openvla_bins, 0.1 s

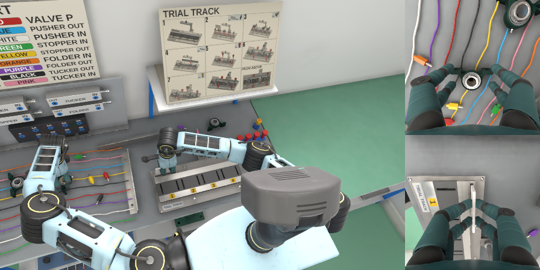R -146 130 1116, -14 52 84, -31 -83 46, 0, tips 19 -5 130, 19 9 131, -19 9 130, -19 -6 130. L -544 165 1050, -31 61 73, -63 -71 32, 64, tips 19 40 131, 19 -40 131, -19 -40 131, -19 40 131. Base. Camera 1107, 15 -52 -84

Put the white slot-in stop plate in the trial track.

128 128 128 128 128 128 0 128 128 128 128 128 128 128 128 128 128 128 128 128 128 128 128 128 128 146 128 128 128 128 128 128 128 128 128 128 128 128 128 128 128
